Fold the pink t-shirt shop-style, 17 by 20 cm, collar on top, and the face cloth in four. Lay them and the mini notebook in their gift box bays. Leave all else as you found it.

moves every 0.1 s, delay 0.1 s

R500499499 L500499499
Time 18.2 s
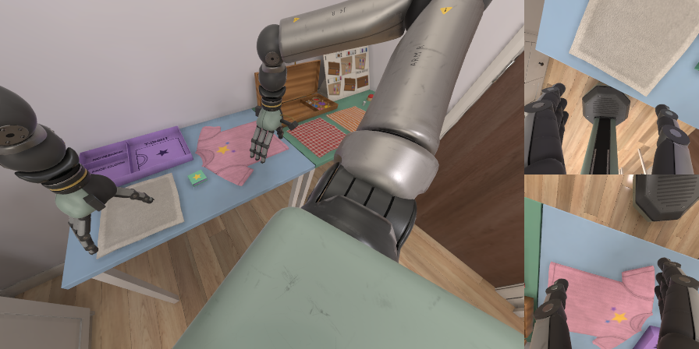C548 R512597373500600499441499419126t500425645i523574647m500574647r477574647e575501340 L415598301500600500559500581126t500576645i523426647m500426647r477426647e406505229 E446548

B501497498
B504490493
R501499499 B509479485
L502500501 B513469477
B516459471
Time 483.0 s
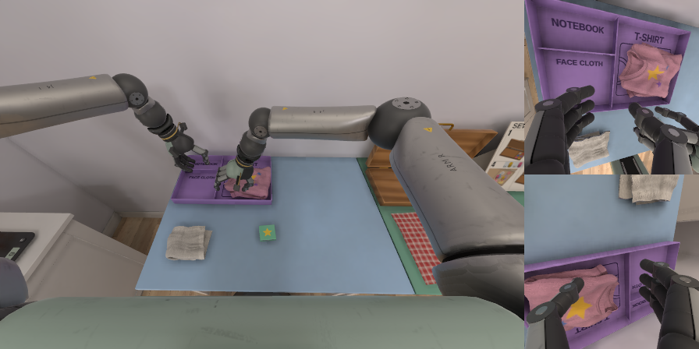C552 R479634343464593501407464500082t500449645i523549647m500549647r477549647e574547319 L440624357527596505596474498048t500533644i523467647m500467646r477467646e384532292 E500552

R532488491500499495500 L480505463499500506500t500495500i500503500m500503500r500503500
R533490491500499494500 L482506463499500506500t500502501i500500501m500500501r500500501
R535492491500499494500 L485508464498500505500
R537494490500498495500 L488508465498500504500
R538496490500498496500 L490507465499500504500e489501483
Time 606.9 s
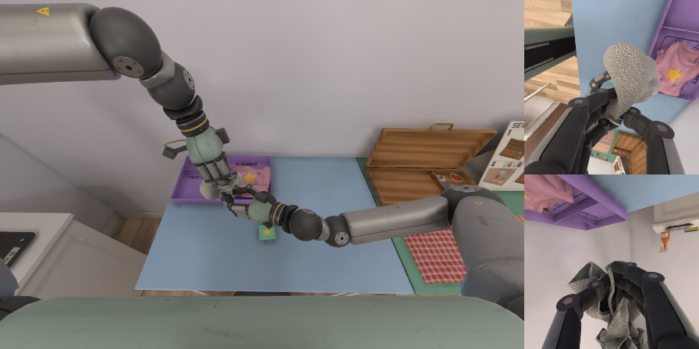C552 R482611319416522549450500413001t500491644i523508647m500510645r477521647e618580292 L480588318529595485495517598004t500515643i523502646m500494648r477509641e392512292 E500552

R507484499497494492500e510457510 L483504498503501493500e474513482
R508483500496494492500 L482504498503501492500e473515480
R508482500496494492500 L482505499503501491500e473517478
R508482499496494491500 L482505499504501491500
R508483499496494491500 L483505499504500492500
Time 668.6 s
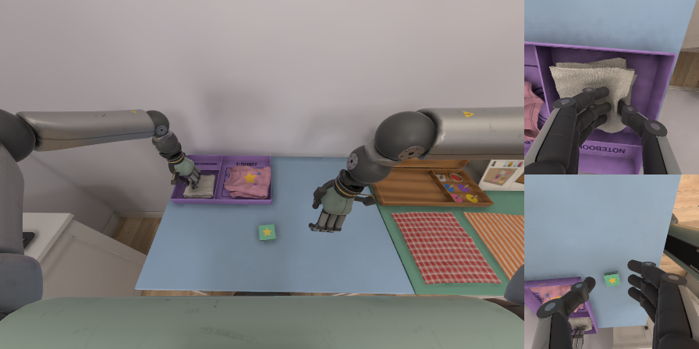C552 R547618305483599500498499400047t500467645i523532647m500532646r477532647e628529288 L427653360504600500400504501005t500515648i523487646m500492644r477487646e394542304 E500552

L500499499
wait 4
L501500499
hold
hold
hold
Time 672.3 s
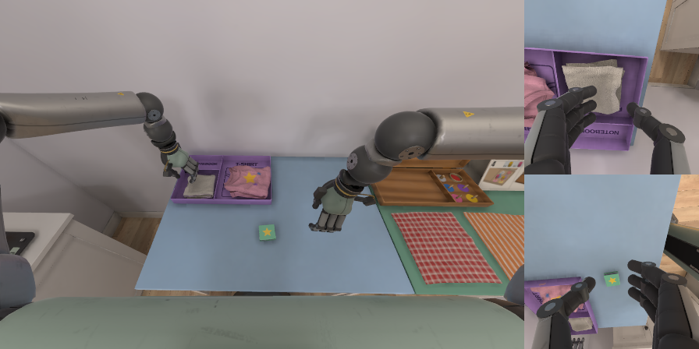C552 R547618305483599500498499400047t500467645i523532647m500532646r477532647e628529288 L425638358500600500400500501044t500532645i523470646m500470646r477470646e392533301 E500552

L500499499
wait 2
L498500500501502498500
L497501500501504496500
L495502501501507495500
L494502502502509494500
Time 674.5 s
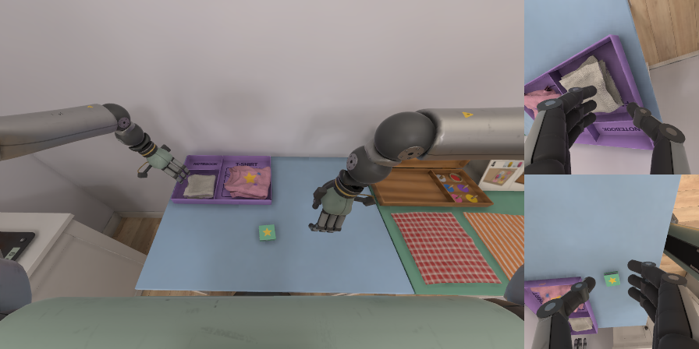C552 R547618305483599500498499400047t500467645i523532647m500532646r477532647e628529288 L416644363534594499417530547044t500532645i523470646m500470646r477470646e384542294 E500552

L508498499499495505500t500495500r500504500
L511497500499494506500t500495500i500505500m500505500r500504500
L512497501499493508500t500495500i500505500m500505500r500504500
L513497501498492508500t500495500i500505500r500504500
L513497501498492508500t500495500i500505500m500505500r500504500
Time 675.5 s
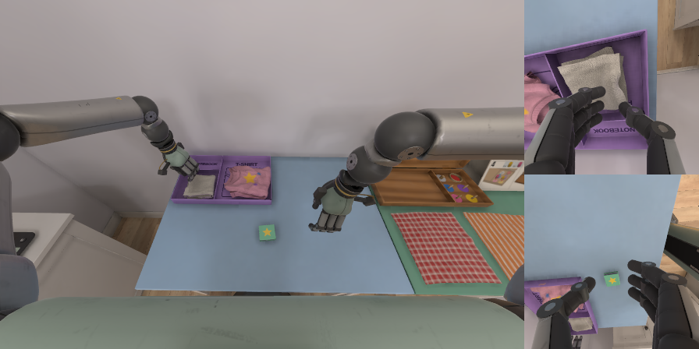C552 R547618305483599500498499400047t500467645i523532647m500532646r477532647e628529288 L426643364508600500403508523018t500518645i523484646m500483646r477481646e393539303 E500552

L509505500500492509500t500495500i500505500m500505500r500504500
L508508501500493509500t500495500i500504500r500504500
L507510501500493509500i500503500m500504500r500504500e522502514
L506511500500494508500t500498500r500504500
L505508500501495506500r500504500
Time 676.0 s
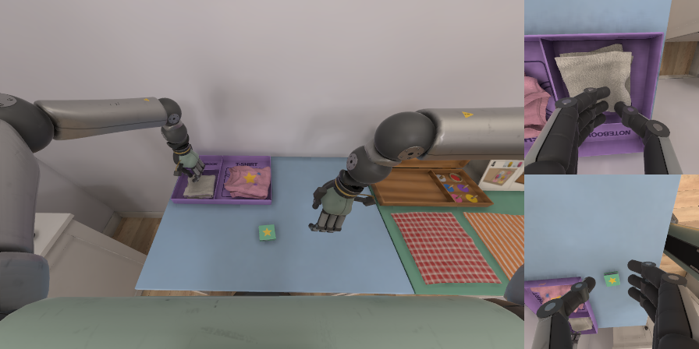C552 R546618305483599500498499400047t500467645i523532647m500532646r477532647e628529288 L430647365492600500401492509006t500512645i523489646m500489646r477486646e403540309 E500552

R500499499 L503506499501496504500t500497499i500502500r500501500
L501503499500498502500t500499500i500501500r500502500
Lt500500501i500500501
Lt500501500i500499500
hold
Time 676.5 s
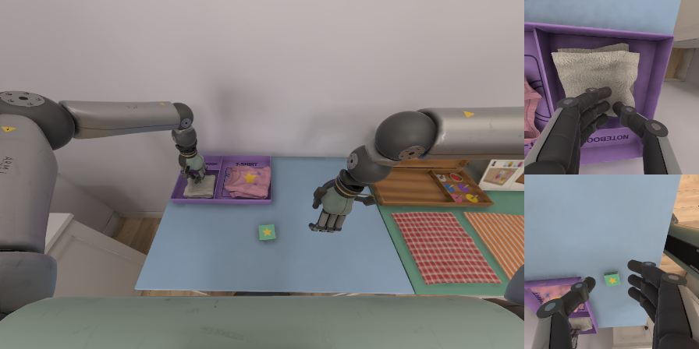C552 R547618305483599500498499400047t500467645i523532647m500532646r477532647e628529288 L431649365486599500401486505004t500511645i523490647m500490646r477490646e406541311 E500552

hold
L500501499
L500503499
L500505499
L499506499
L498506499
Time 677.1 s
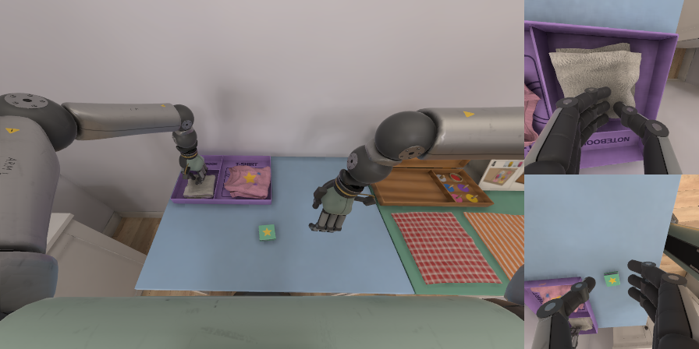C552 R547618305483599500498499400047t500467645i523532647m500532646r477532647e628529288 L431652365486599500401486505004t500512645i523490647m500490646r477490646e407543311 E500552

L498506499
L497505499
L497504499
L496503499
L494502499
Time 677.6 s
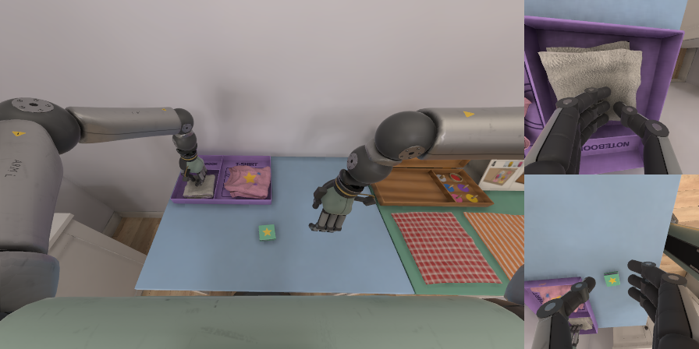C552 R547618305483599500498499400047t500467645i523532647m500532646r477532647e628529288 L429654365486599500401486505004t500512645i523490647m500490646r477490646e406544311 E500552

L492501499
L492501499
L492501499i500501500
L492501500t500500501
L492500500
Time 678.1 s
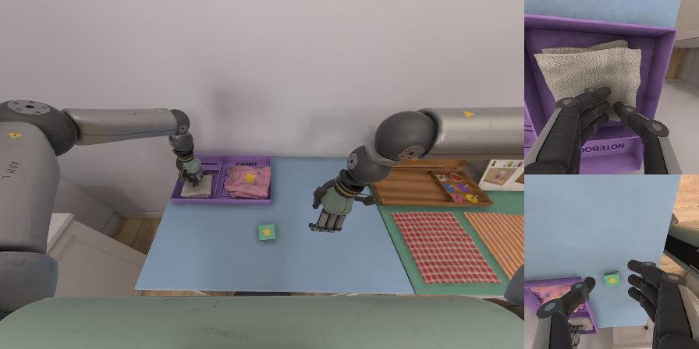C552 R547618305483599500498499400047t500467645i523532647m500532646r477532647e628529288 L426655365486599500401486505004t500511645i523490647m500490646r477490646e405545311 E500552

L493500499r500501501
L494500499
L496500499
hold
Lt500501500
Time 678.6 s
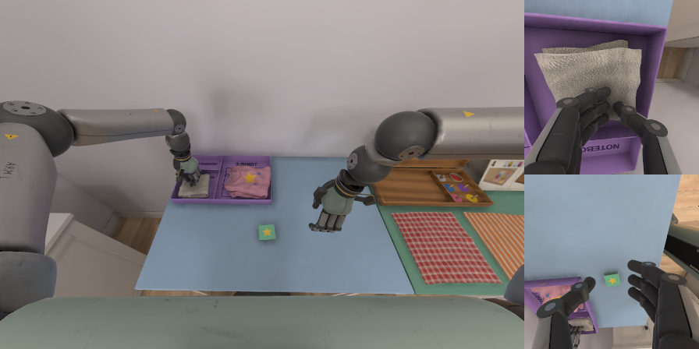C552 R546618305483599500498499400047t500467645i523532647m500532646r477532647e628529288 L423655366486599500401486505004t500512645i523490647m500490646r477490647e403545310 E500552

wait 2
L500500499r500500499
L502500498i500501500
L505501498m500500501
L507501498
L507500498
L506499498
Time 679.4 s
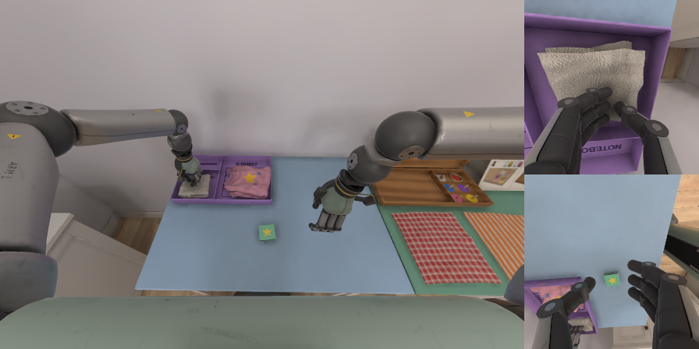C552 R547618305483599500498499400047t500467645i523532647m500532646r477532647e628529288 L425655365486599500401486504004t500513645i523491646m500491647r477491646e405545310 E500552

L504496498t500499499i500499500
L502492499r500498500
L501488499500500499500i500498500r500498501
L501485499500499498500m500499500r500499501
L500482498500499497500i500499500
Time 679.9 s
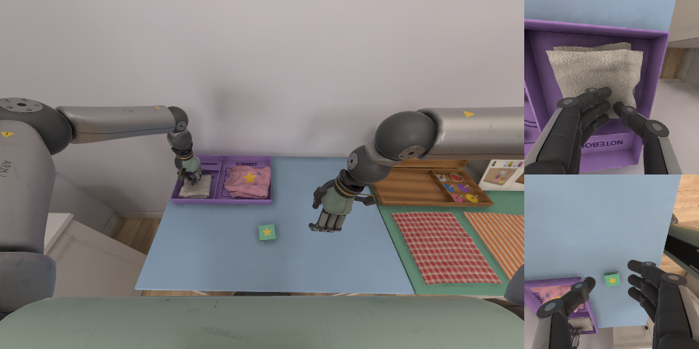C552 R547618305483599500498499400047t500467645i523532647m500532646r477532647e628529288 L427651365488599500401488504003t500512644i523490646m500490647r477489647e403542310 E500552

L500480497500499496500m500500499e491488494
L500480496500499495500e490488493
L501480495500499495500
L501482494500499495500
L502484495500499495500
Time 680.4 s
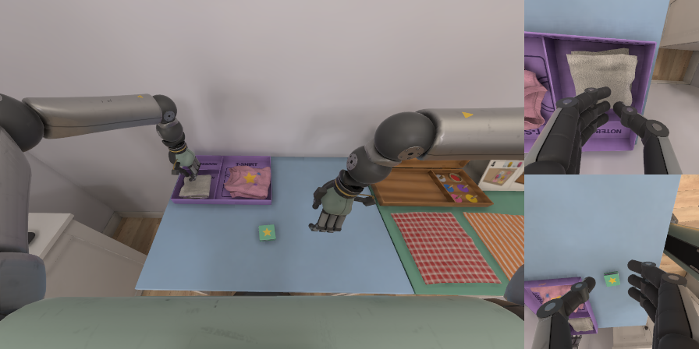C552 R547618305483599500498499400047t500467645i523532647m500532646r477532647e628529288 L427641363496600500400496502003t500511644i523490646m500490646r477490647e397537305 E500552

L502487495500499497500
L501490496500499498500
hold
L500498498
hold
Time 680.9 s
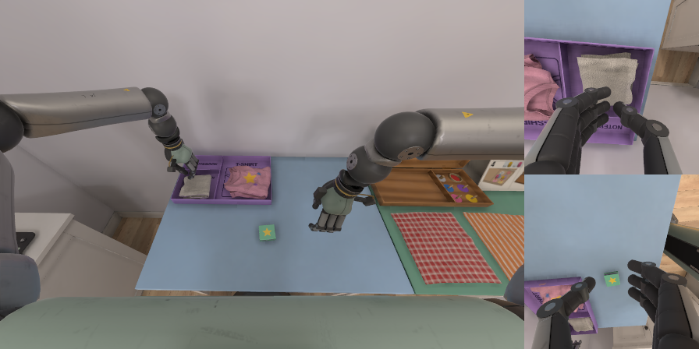C552 R547618305483599500498499400047t500467645i523532647m500532646r477532647e628529288 L428637362500600500400500501003t500511644i523490646m500490646r477490647e394536303 E500552

L500499499
L501499499t500503500i500498500m500497500r500498499
L507497495t500506500i500494500m500494500r500495499
L514496490501500500500t500509500i500491500m500491500r500491499
L520494485t500511500i500489500m500489500r500489500
L525494481502499500500t500512500i500488500m500488500r500488500
L530493479t500513500i500488500m500487500r500488500
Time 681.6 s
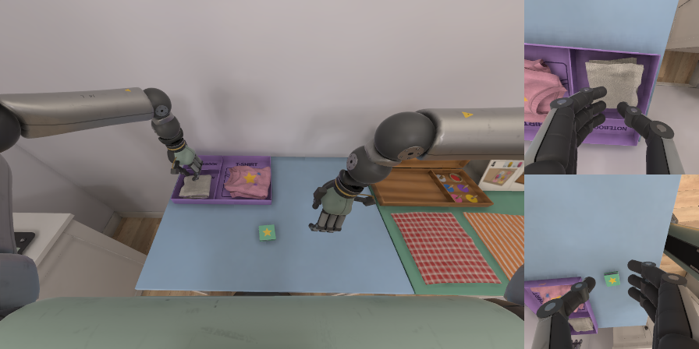C552 R547618305483599500498499400047t500467645i523532647m500532646r477532647e628529288 L434635358500600501400500501021t500520644i523481646m500481646r477481646e393535302 E500552

L533493476502499500500t500513500i500488500m500487500r500488500e504495502
L534494476502499500500t500513500i500488500m500488500r500487500e507494504
L534495476502499499500t500513500i500488500m500488500r500487500
L534496476501499499500t500513500i500487500m500488500r500487500
L534498475501499500500t500513500i500487500m500487500r500488500
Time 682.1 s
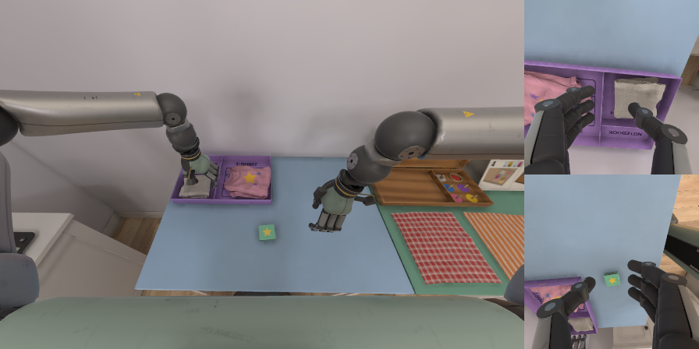C552 R546618305483599500498499400047t500467645i523532647m500532646r477532647e628529288 L452632346500600505400500499056t500537645i523464646m500463646r477463646e396533304 E500552

L533498476502499500500t500513500i500488500m500488500r500489500
L533499475502499500500t500509500m500492500
L535500474501499500500e522498513
L536501473501499500500e527495514
L537501473502498500500e533489514
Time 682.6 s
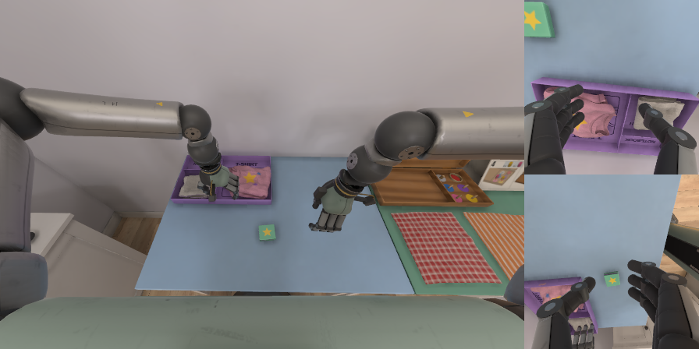C552 R547618305483599500498499400047t500467645i523532647m500532646r477532647e628529288 L469632334500600508400500497082t500550645i523451647m500451647r477451646e405533309 E500552

L537502473e537491514
L536503473501499500500e538497513
L536505473502499500500
L534505474502498500500
L532506475
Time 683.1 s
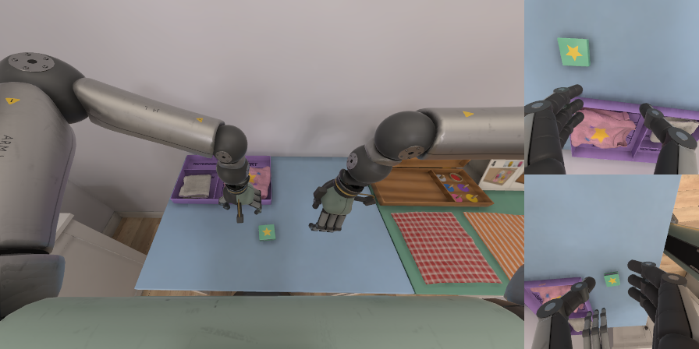C552 R546618305483599500498499400047t500467645i523532647m500532646r477532647e628528288 L489634320499599511400500494083t500551645i523450647m500450647r477451646e424530316 E500552

L529508477501499500500e542496505
L526509479502499500500e540493503
L522512482e532503503
L517516486501499499500e525512502
L511518490e517515502
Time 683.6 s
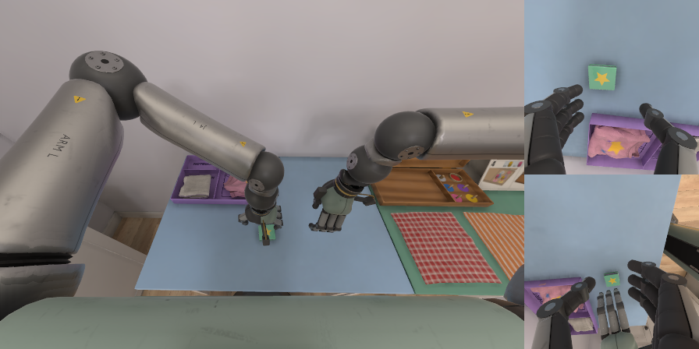C552 R546618305483598500498499400047t500467645i523532647m500532646r477532647e627529288 L505640308499599514400500492083t500551645i523450647m500450647r477451646e448532320 E500552

L507517494
L503510496
hold
hold
hold
hold
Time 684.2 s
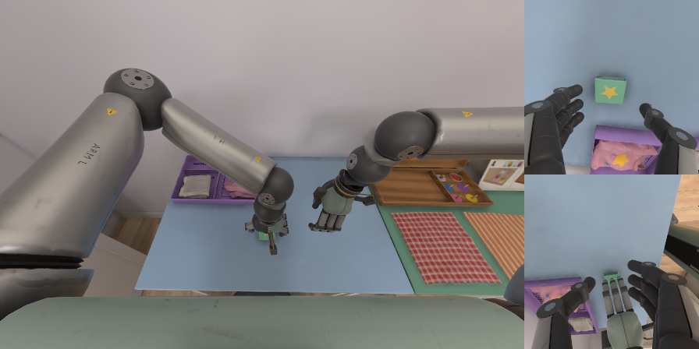C552 R546618305483599500498499400047t500467645i523532647m500532646r477532647e628529288 L508646306499599514400500491083t500551645i523450647m500450647r477451646e452536320 E500552

hold
L498499499
hold
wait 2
L500503500499500500500
L500506502498500500500
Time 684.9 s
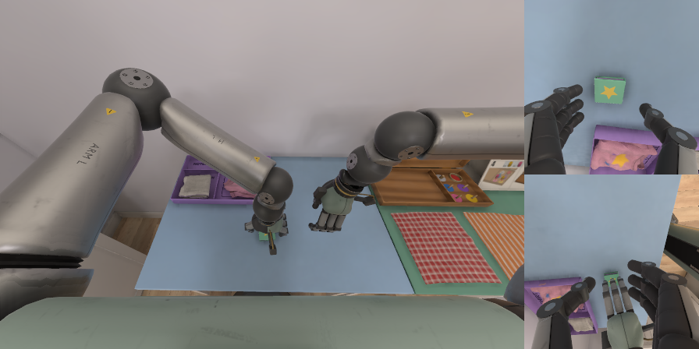C552 R546618305483599500498499400047t500467645i523532647m500532646r477532647e628529288 L508646306499599513400500491083t500551645i523450647m500450647r477451646e451537320 E500552

L500510503496500499500
L500513503495500498500
L500514503496500498500
L500515502497500498500
L500515500498500499500
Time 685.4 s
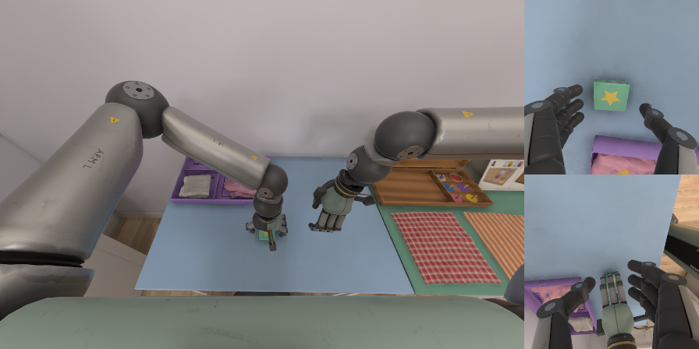C552 R546618305483599500498499400047t500467645i523532647m500532646r477532647e628529288 L509653307501600506400502491083t500551645i523450647m500450647r477451646e448543321 E500552

L499514500
L500511500
L500508499
hold
hold
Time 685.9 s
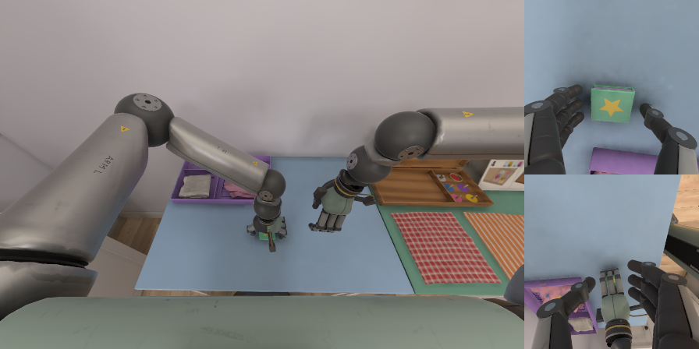C552 R546618305483599500498499400047t500467645i523532647m500532646r477532647e628529288 L509659308501600505400502491083t500551645i523450647m500450647r477451646e448547321 E500552

hold
Lt500494500i500504500m500504500r500504500
Lt500493500i500505500m500505500r500506500
Li500505500m500505500
Lt500497500i500505500m500505500r500506500
Li500505500m500505500r500506500
Li500505500m500505500
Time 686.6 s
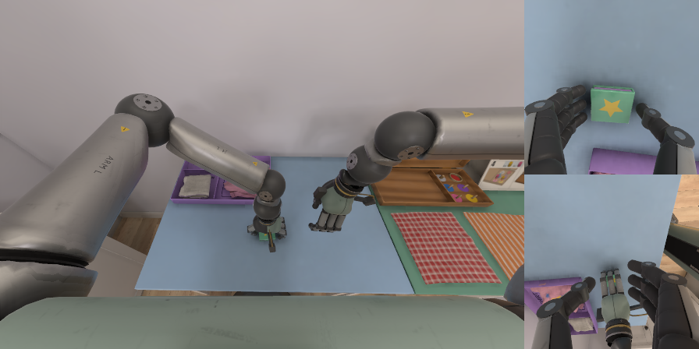C552 R546618305483599500498499400047t500467645i523532647m500532646r477532647e628529288 L509659308501600505400502491071t500545645i523456646m500456646r477457646e448547321 E500552

Lt500498500i500505500m500505500r500505500
Lt500495500i500505500m500505500r500505500
Li500505500m500505500r500505500
Lt500495500i500505500m500505500r500505500
Lt500495500i500505500m500505500r500505500
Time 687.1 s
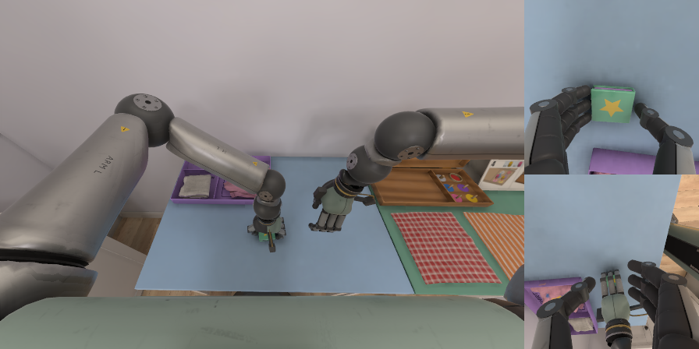C552 R546618305483599500498499400047t500467645i523532647m500532646r477532647e628529288 L509659308501600505400502491062t500542645i523462647m500462647r477463646e448547321 E500552

Lt500495500i500505500m500505500r500505500
Lt500501500i500501500m500505500r500499500
Lt500496500i500501500m500501500r500501500
Lt500491499i500503500m500502500r500503500
Lt500486498i500505499m500504499r500506499
Lt500488498m500505499
Lt500488498i500507499m500507499r500507499
hold
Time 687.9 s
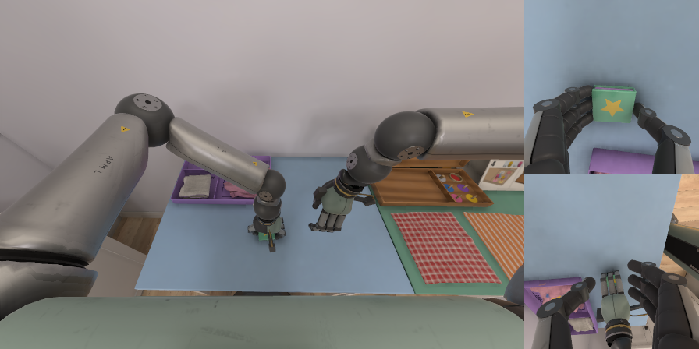C552 R546618305483599500498499400047t500467645i523532647m500532646r477532647e628529288 L509659308501600505400502491056t500539645i523465647m500466647r477466646e448547321 E500552

hold
L499492500
L498484500e496486500
L497478500e496483499
L496475502e493481499
L490471508
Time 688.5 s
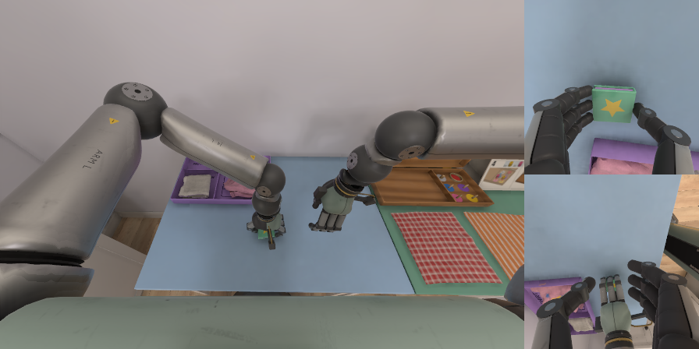C552 R546618305483598500498499400047t500467645i523532647m500532646r477532647e628528288 L508650308502600505400502491056t500539645i523465647m500466647r477466646e446540320 E500552

L484470514
L478474517
L476478520
L476485520500501500500
L476490521
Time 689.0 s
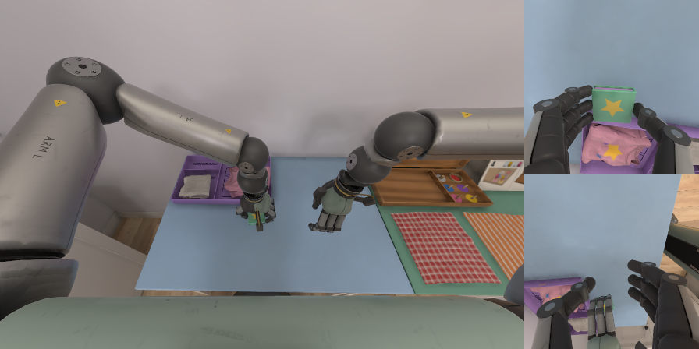C552 R546618305483599500498499400047t500467645i523532647m500532646r477532647e628529288 L497638318502600506400502492056t500539645i523465647m500466647r477466646e432531318 E500552

L476494521500501500500
L476495522500501500500e479495494
L475495523e480493493
L474495524500501500500
L473495525
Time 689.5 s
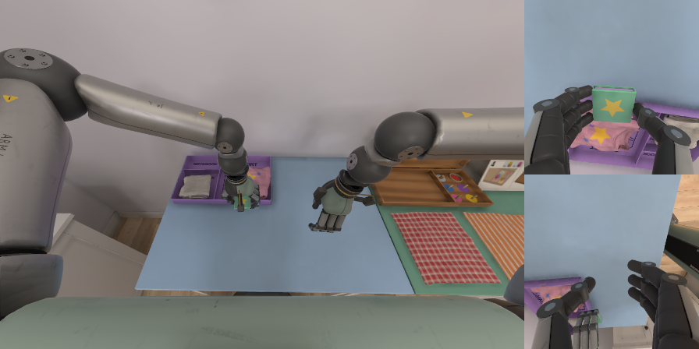C552 R546618305483599500498499400047t500467645i523532647m500532646r477532647e628529288 L484635331502600505400502494056t500539645i523465647m500466647r477466646e419528314 E500552

L473496525500501500500
L473496526
L473496526501501500500
L473497527
L474498526500501501500e492497496
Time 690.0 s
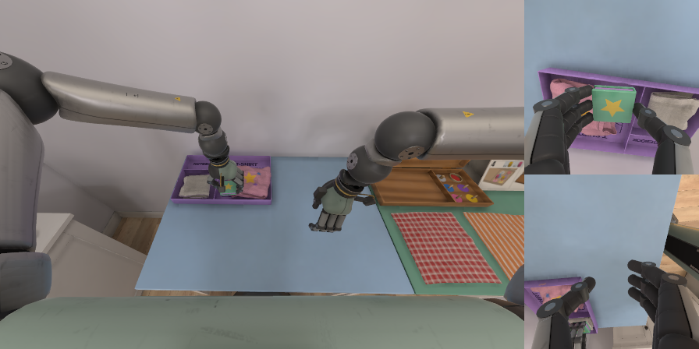C552 R546618305483599500498499400047t500467645i523532647m500532646r477532647e628529288 L470634346502600505400503495056t500539645i523465647m500466647r477466646e410527311 E500552

L474498527500501501500e496499498
L475498527500501500500e496500498
L475499526500501500500
L474498526501501500500
L474499526501501500500
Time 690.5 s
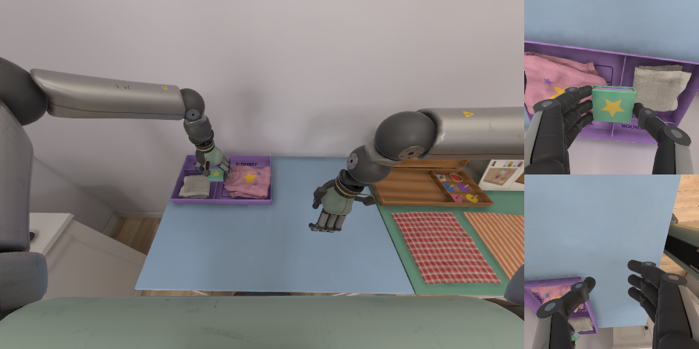C552 R546618305483599500498499400047t500467645i523532647m500532646r477532647e628529288 L457633359502600505400502497056t500539645i523465647m500466647r477466646e408527310 E500552

L474501527
L474502529500501500500e504512505
L474503530e506514506
L475505528501501500500
L477505527501502500500
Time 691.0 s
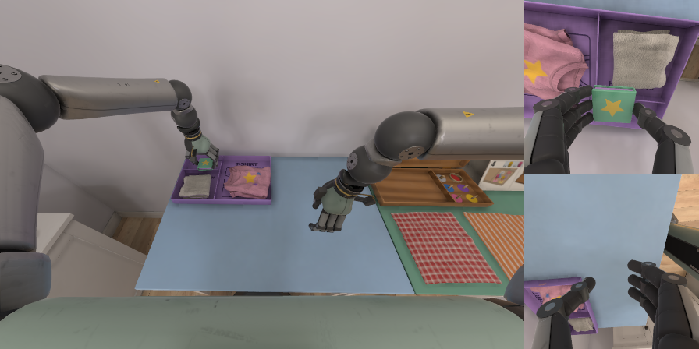C552 R547618305483599500498499400047t500467645i523532647m500532646r477532647e628529288 L443635375502600505400502499056t500539645i523465647m500466647r477466646e409531311 E500552

L480506525e515520510
L482508523e517520510
L486513518
L490515514501501501500
L494516509
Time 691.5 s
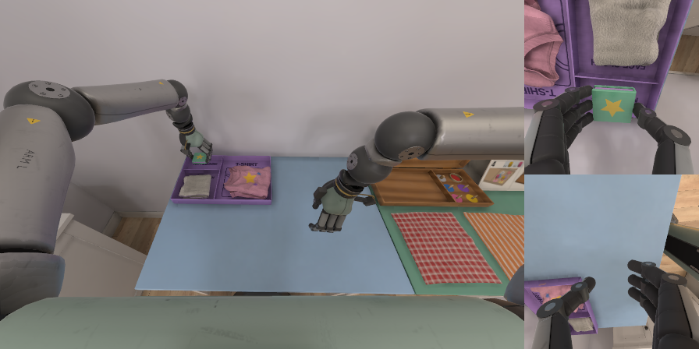C552 R547618305483599500498499400047t500467645i523532647m500532646r477532647e628529288 L433641388502600505400502501056t500539645i523465647m500466647r477466646e417540315 E500552

L496515505e512522504
L498509502
L499503499
hold
hold
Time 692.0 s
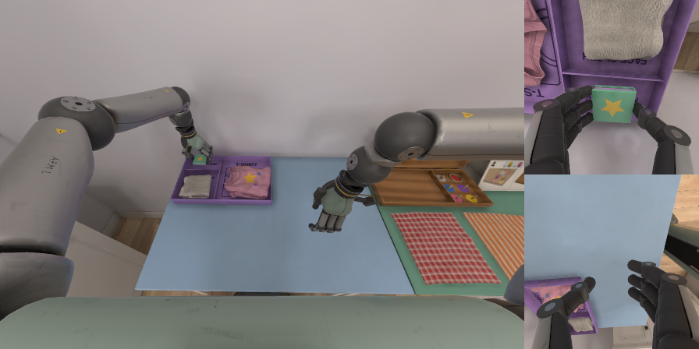C552 R547618305483599500498499400047t500467645i523532647m500532646r477532647e628529288 L432646390502600505400502501056t500539645i523465647m500466647r477466646e419546316 E500552

hold
hold
L501499498
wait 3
L500500499
L500502500
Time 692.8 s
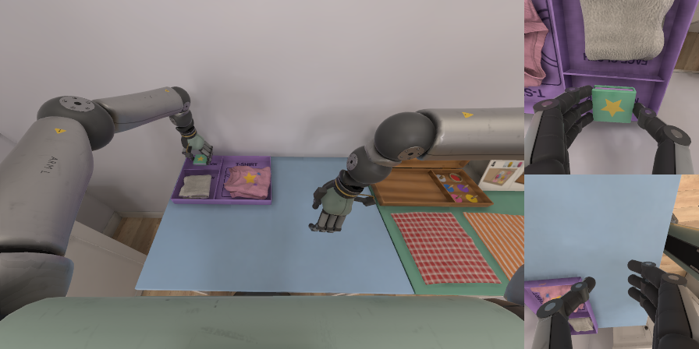C552 R547618305483599500498499400047t500467645i523532647m500532646r477532647e628529288 L432646390502600506400502501056t500539645i523465647m500466647r477466646e419546317 E500552

L500504501
L500505501500500499500
L499506501
L499507501500500500500
L500508500
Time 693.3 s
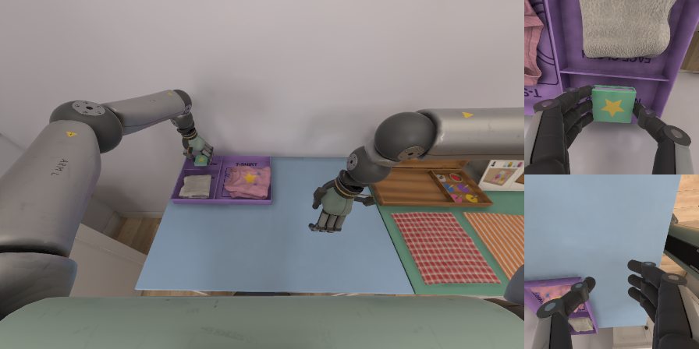C552 R547618305483599500498499400047t500467645i523532647m500532646r477532647e628529288 L432650391503600505400502501056t500539645i523465647m500466647r477466646e422549317 E500552

L500508499
L500508498
L500508498
L500508499
L500508499
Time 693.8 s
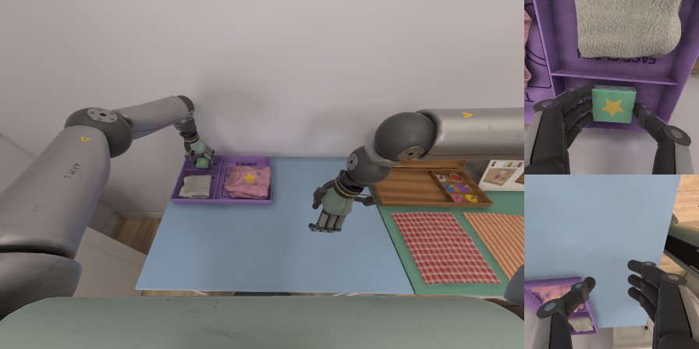C552 R547618305483599500498499400047t500467645i523532647m500532646r477532647e628529288 L432655392502600505400502501056t500539645i523465647m500466647r477466646e425553318 E500552

L500507498
L500506498
L500504498
L500503498
hold
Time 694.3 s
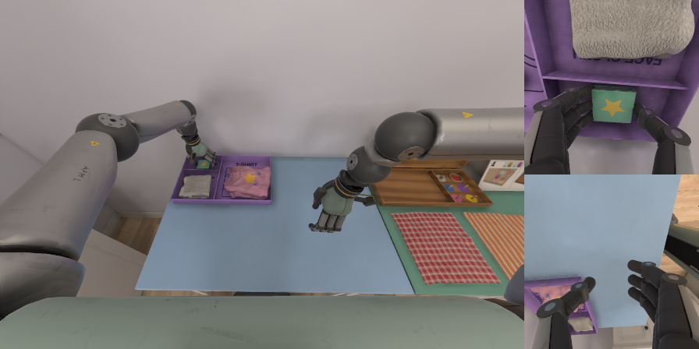C552 R547618305483599500498499400047t500467645i523532647m500532646r477532647e628529288 L432658392502600505400502501056t500539645i523465647m500466647r477466646e426556318 E500552

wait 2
Lt500494500i500503500m500503500r500503500
Lt500499500i500501500m500501500r500501500
Lt500501500i500499500m500499500r500499500
hold
Lt500501500i500499500m500499500r500499500
Lt500501500i500498500m500498500r500498500
Lt500505500i500495500m500495500r500495500
Lt500509500i500491500m500490500r500490500
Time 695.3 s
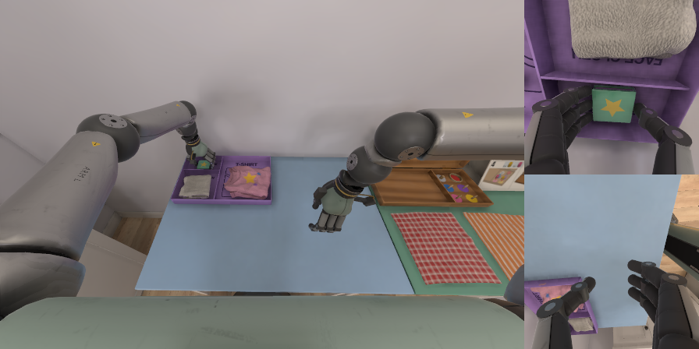C552 R547618305483599500498499400047t500467645i523532647m500532646r477532647e628529288 L432658392502600505400502501061t500542645i523462647m500463647r477463647e426556318 E500552

Lt500507500
Lt500504500i500494500r500493500
hold
Lt500499500
L500500498
hold
